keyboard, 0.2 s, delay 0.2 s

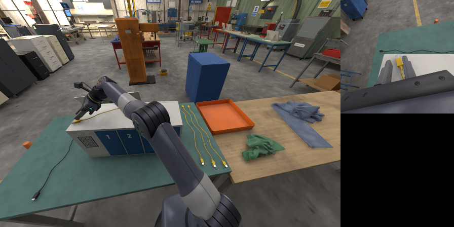R -467 394 421, -75 58 -31, -38 0 93, 27. Base. Head -4 42. Camera 707, 0 67 74, 100 0 0

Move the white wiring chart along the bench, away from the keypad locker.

> d40 r10 w3 e4 l1 z4
